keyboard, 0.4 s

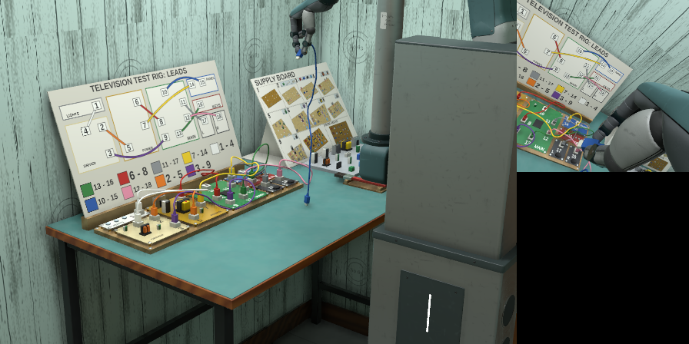R 106 269 1804, -6 100 -4, -61 0 80, 2, tips 17 34 124, 16 57 126, 7 45 63. Base. Camera 698, 0 31 95, 100 0 0

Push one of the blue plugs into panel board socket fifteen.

> a40 r42 s48 i1 q9 l1 x2
